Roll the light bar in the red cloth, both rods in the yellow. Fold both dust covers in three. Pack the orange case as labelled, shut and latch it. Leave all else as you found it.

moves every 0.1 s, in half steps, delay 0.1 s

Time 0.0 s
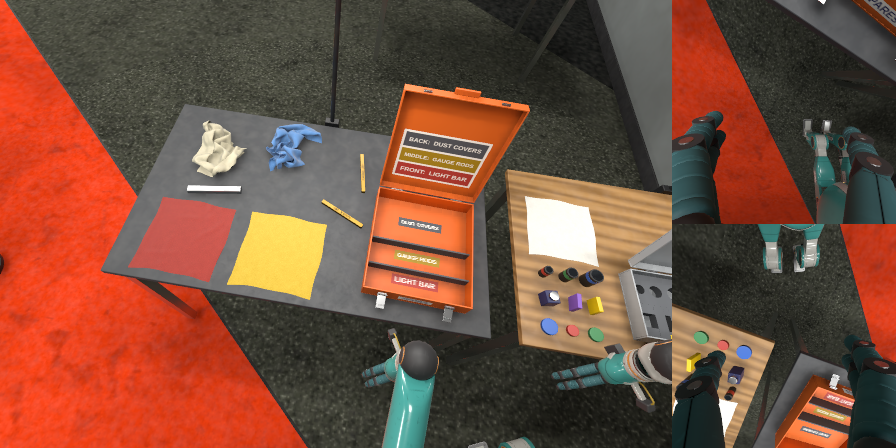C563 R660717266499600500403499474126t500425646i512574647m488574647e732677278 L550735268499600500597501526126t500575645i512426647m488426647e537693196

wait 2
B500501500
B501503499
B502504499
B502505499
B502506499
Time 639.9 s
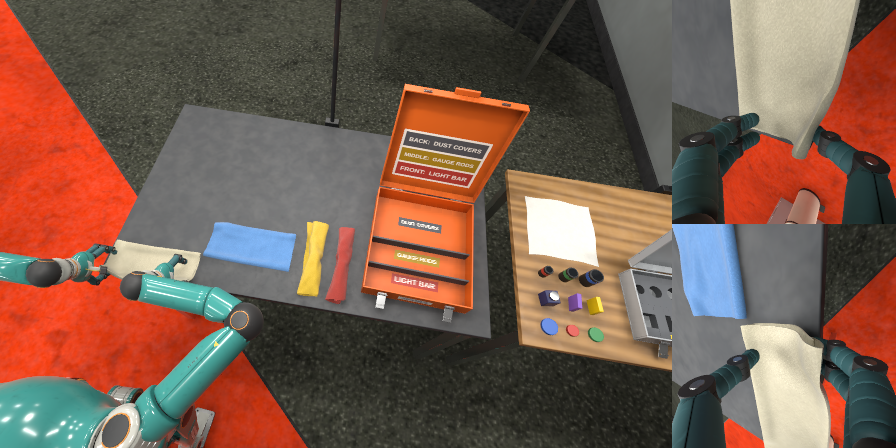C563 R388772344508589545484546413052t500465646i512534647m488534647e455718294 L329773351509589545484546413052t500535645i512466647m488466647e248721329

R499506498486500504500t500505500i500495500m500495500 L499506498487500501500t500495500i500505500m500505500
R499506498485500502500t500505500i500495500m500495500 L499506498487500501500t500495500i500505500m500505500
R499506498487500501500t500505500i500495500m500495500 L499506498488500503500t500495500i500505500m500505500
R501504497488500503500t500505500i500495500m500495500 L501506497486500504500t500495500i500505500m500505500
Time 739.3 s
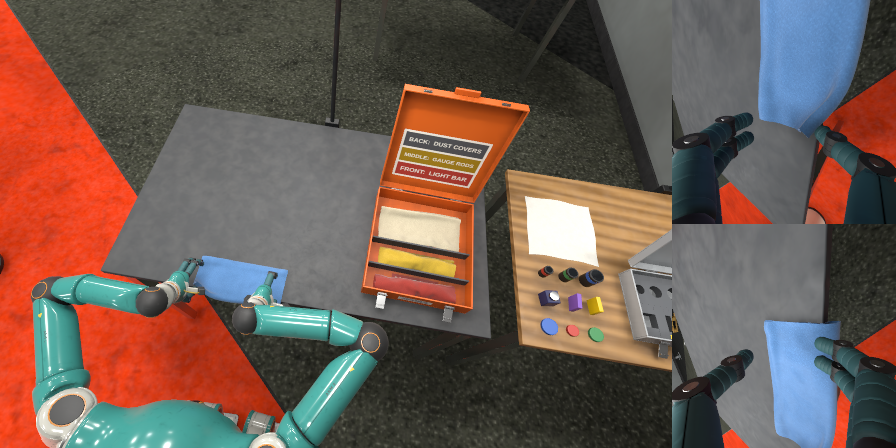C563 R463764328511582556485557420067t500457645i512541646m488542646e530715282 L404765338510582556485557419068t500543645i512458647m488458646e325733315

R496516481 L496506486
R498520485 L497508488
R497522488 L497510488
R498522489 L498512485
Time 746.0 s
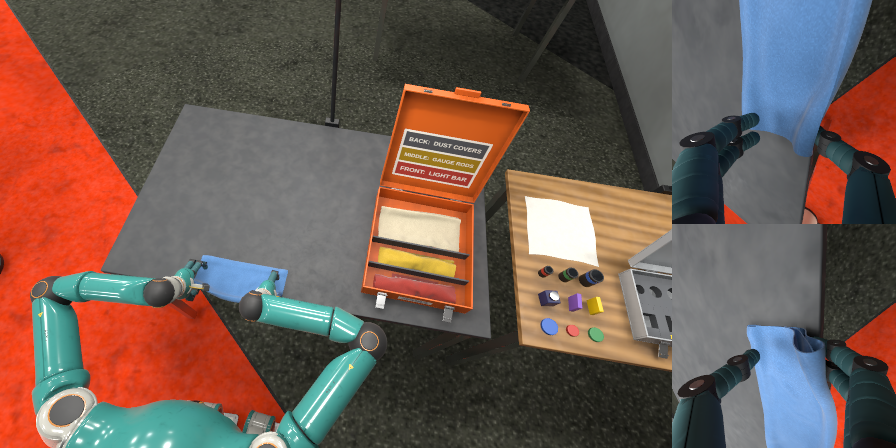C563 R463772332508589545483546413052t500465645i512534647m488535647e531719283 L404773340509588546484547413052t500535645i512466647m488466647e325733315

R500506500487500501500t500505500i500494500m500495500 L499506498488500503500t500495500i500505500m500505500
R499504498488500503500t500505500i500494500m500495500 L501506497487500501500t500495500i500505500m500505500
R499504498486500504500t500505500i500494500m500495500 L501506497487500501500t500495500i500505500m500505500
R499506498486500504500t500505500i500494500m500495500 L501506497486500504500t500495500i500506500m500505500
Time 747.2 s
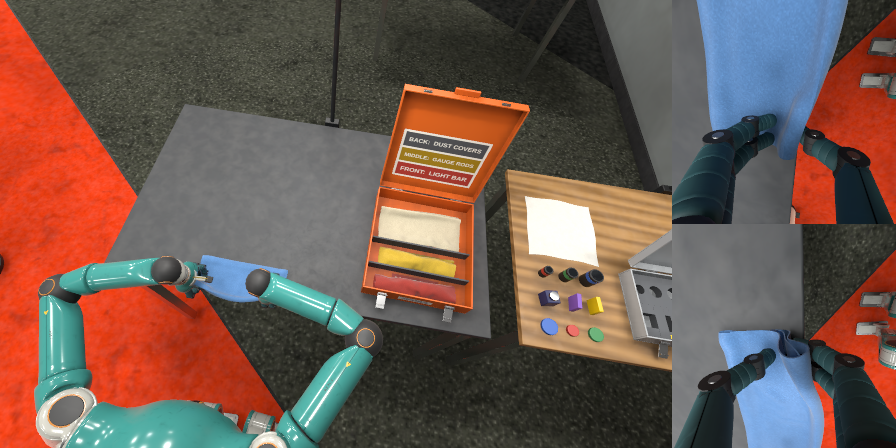C563 R463775330503598517482517403016t500483645i512514647m488518647e528720285 L404776337504598518482518403017t500518645i512485647m488483647e328733317

R498504497491500501500t500504500i500495500m500495500 L500502496492500502500t500495500i500506500m500505500
R498502497t500504500i500495500m500495500 L500502496496500500500t500495500i500506500m500505500
R500502496t500504500i500495500m500495500 L499502494t500495500i500506500m500505500
R501500495t500504500i500495500m500495500 L499500494t500495500i500506499m500505500
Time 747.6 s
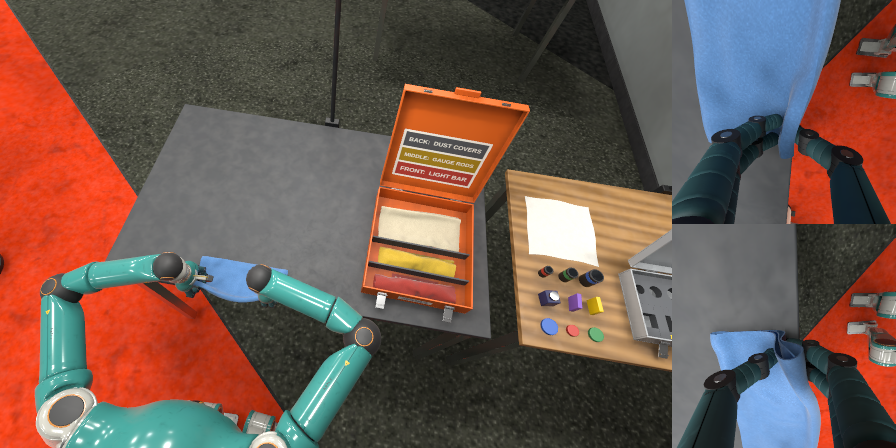C563 R463776329502599512482512402006t500487645i512509647m488512647e527721286 L403776336503599512482512402006t500512646i512491647m488488647e329734317

R500500496t500505500i500495500m500494500 L500500496t500494500i500507499m500505500
R500500496498500501500t500505500i500494500m500494500 L499502498t500494499i500507499m500506499
Rt500506499i500494499m500494499 Lt500498499i500507499m500507499
Rt500502499m500493499 Li500503498m500507499
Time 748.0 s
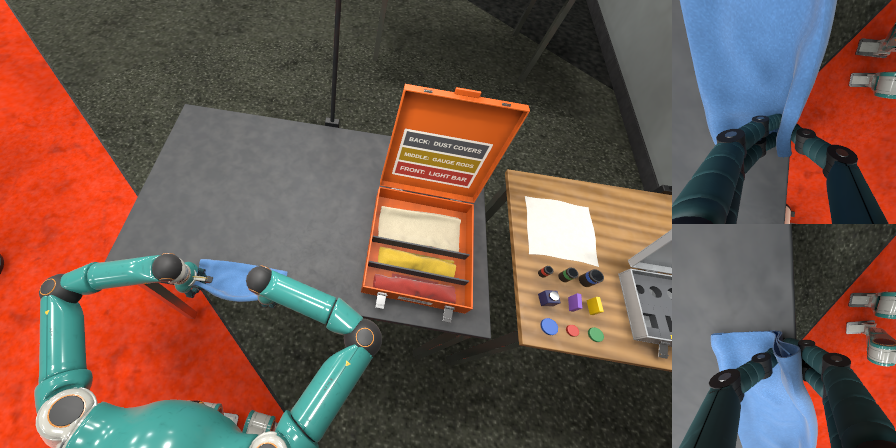C563 R463776328502599512482512402001t500489647i512506648m488508648e528721285 L403776336503599512482513402002t500511647i512493649m488491648e329734317

Rm500492499 Lm500507499
Rt500509496i500492496m500494497 Lt500496498i500504498
Rt500520490i500484492m500487492 Lt500486494i500513495m500510495
Rt500530483i500477487m500480488 Lt500475487i500521490m500518490
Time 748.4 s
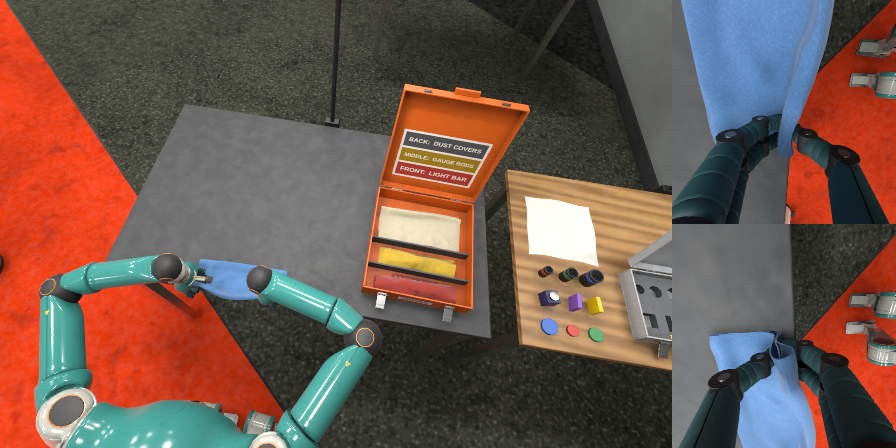C563 R463776328502599512481512402000t500488647i512504648m488506648e528721285 L403776336503599512482513402002t500512647i512493648m488494648e329734317

Rt500532480i500475485m500476486 Lt500468481i500527486m500524486
hold
hold
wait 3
R500486507506500499500 L500486504504500500500
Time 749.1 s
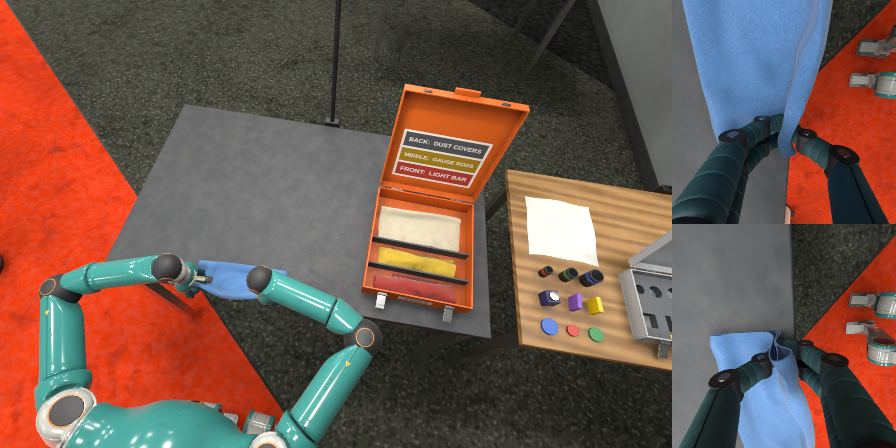C563 R463776328502599512482512402000t500489646i512504647m488506647e528721285 L403776336503599512482513402000t500511646i512495648m488494647e329734317

R500470512510500497500 L502470511509502499500
R503462512511500496500m500478488 L504460514512502500500
R503462512512500497500t500530482i500475486e501472497 L504462514511500498500
R502464515511500498500 L505462516509500499500e504476502
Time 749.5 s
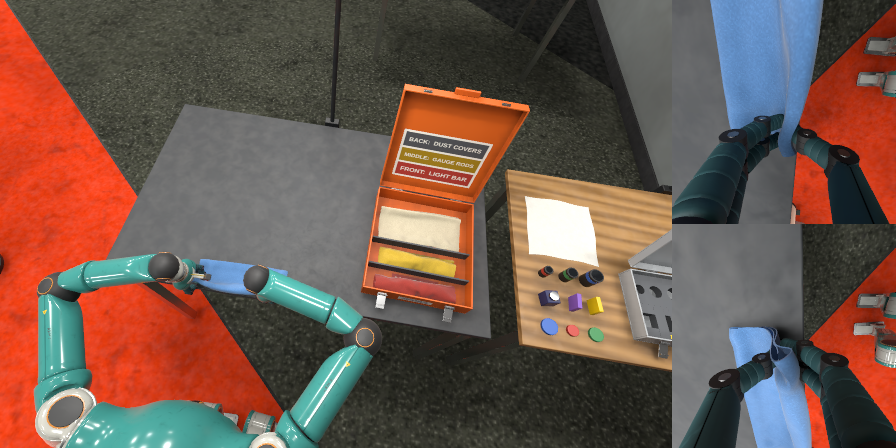C563 R463770330504598518482519403000t500490646i512504647m488505646e527718285 L404770338503598519481519404000t500511646i512495648m488494647e329731317

R502462515508500498500 L503462517507500500500e503462501
R501460518506500499500 L504460519508500498500e499458498
R503466517506500499500 L503466517506500499500i500526485e500472500
R502462520508500498500 L502462520506500499500e505478501
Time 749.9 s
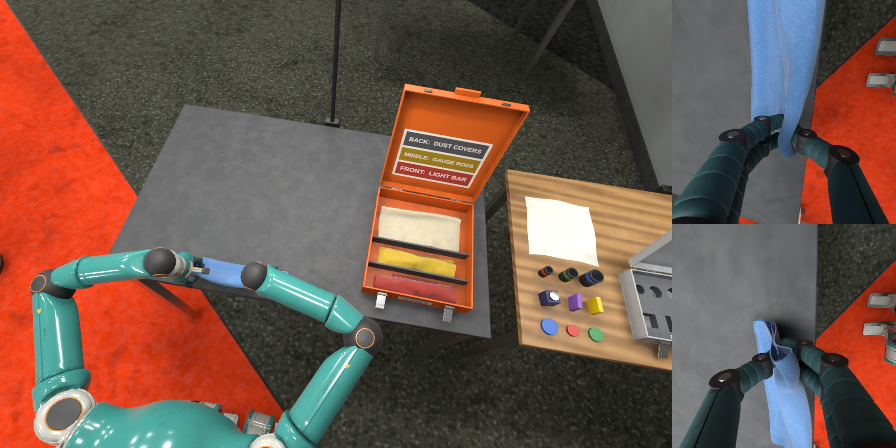C563 R464762334505597524482525405000t500490646i512504647m488505646e527713285 L405762342504597524482525405000t500511646i512495648m488494647e330724318

R504462519508500498500 L504462519506500499500e505482501
R503462517507500500500 L504460519508500498500e507478500
R502464515507500500500 L503462517506500499500
R502462515 L504462514504500500500
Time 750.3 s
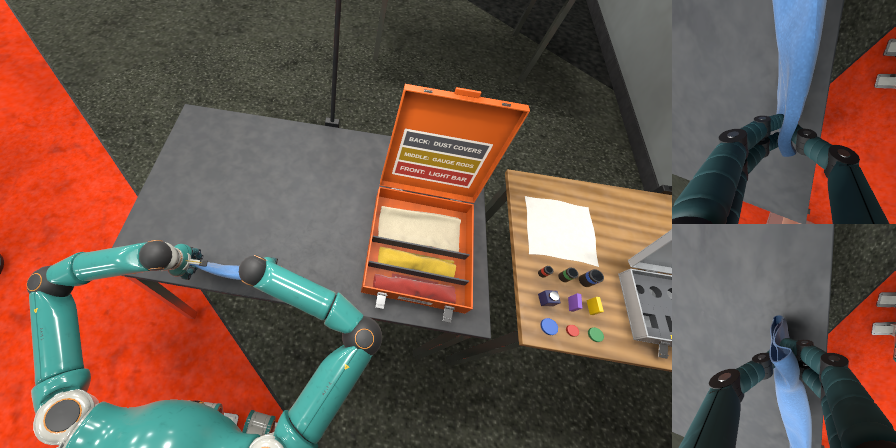C563 R464753338506595530483531406000t500490646i512504647m488505646e526708285 L406753346505595529482530406000t500511646i512495648m488494647e331719318

R501462513503500498500 L503462512504500500500e507474500
R502462511e494488501 L503460512e504462495
R502460511 L502460511e504462495
R502460511503500501500 L502460511502500499500e509478499
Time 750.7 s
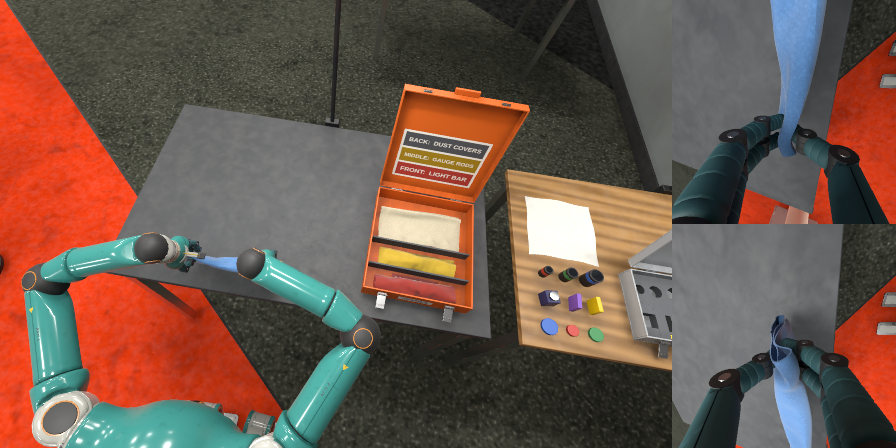C563 R465746341506595531483532407000t500490646i512504647m488505646e524706285 L406745349505595531482532407000t500511646i512495648m488494647e332714318

R502460511 L502462511e509480499
R503462510 L503462510503500501500e507470496
R501460509502500499500 L502460511503500501500e506466494
R502462511 L502460511502500499500e507474496
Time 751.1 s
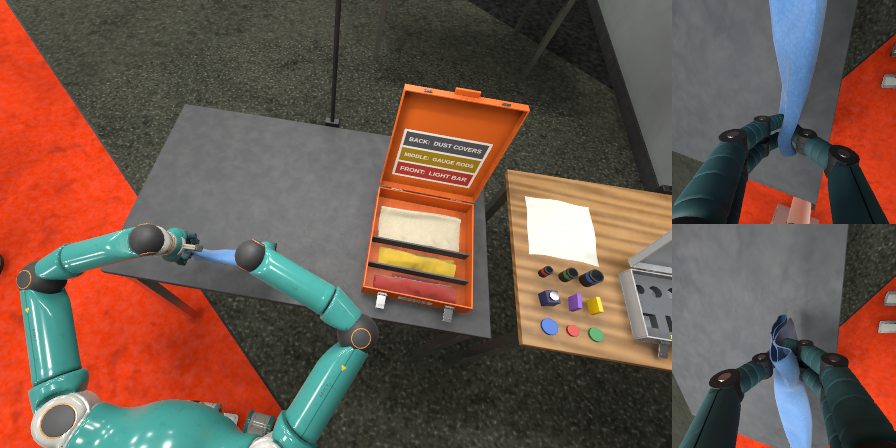C563 R465737343506594533483533407000t500490646i512504647m488505646e523702285 L407737351505594533482533407000t500511646i512495648m488494647e334708317

R502464511 L502464511502500499500e507476496
R501478506502500499500 L501478506e506488499
hold
hold
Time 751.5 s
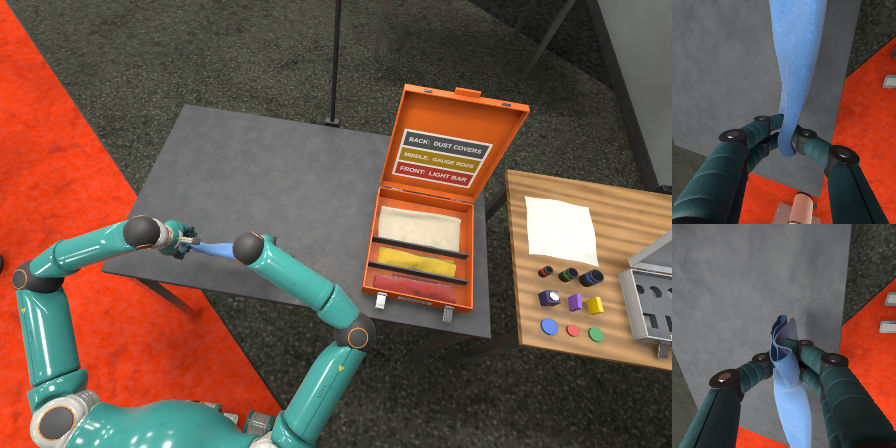C563 R465731345507594534483534408000t500490646i512504647m488505646e521699285 L407731353506594533482534408000t500511646i512495648m488494647e335703316

hold
L500500500
hold
R500500500
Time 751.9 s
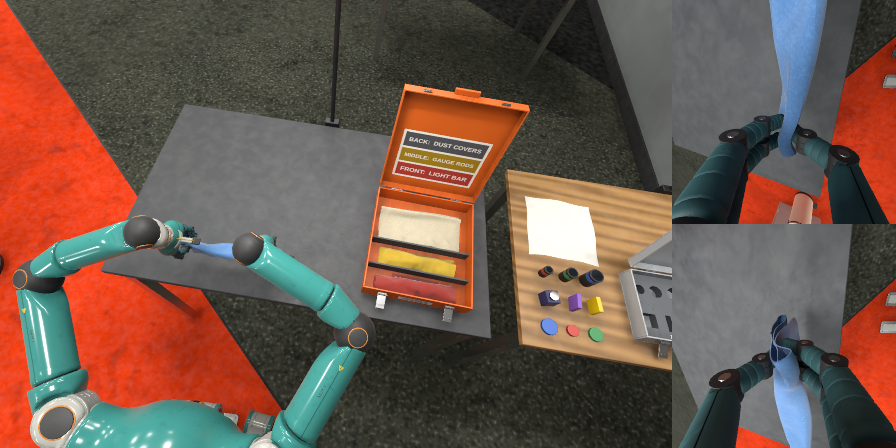C563 R465731345507594534483535408000t500490646i512504647m488505646e521699285 L407731353506594533482534408000t500511646i512495648m488494647e336704316

hold
hold
hold
hold
